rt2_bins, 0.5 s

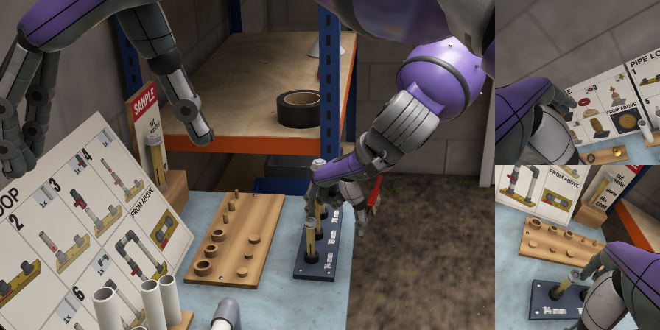R 359 -404 89, 0 0 -100, 71 -70 0, 52, tips 15 2 124, 14 95 125, 6 43 74, -10 40 66. L 602 4 448, 0 0 -100, -100 0 0, 96, tips 15 12 123, 21 -106 124, 4 -106 125, -13 -107 122. Base. Camera 527 356 597, -4 -89 -45, -99 8 -7

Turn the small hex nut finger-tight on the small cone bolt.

0 125 143 128 128 128 128 121 128 128 128 128 126 128 128 128 128 128 128 128 128 128 128 128 128 128 0 128 128 128 128 128 128 128 128 128 128 128 128 128 128 128
